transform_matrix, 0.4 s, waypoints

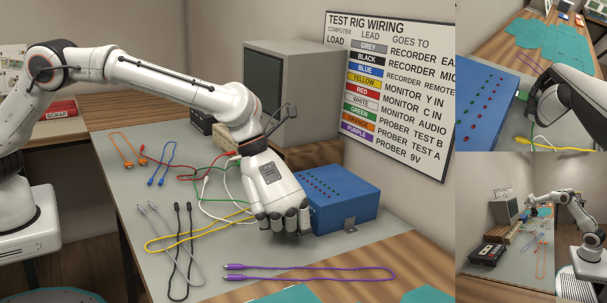R 657 -504 23, 32 15 -94, -8 -98 -19, 0, tips 24 55 154, 27 76 157, 9 64 89, -14 61 79, -31 59 72. Base. Camera 223 -1093 519, 39 83 -40, 90 -43 0
matrix: 0.945 -0.081 0.318 0.657 -0.136 -0.979 0.153 -0.504 0.299 -0.188 -0.936 0.023; gripper: 0.000; thumb: 0.024 0.055 0.154; index: 0.027 0.076 0.157; middle: 0.009 0.064 0.089; ring: -0.014 0.061 0.079; little: -0.031 0.059 0.072
base: 0.000 0.000 0.000

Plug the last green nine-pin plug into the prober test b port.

matrix: 0.945 -0.081 0.318 0.661 -0.135 -0.979 0.152 -0.503 0.299 -0.187 -0.936 0.026; thumb: 0.025 0.063 0.151; index: 0.028 0.068 0.152; middle: 0.009 0.065 0.089; ring: -0.015 0.060 0.080; little: -0.030 0.059 0.072
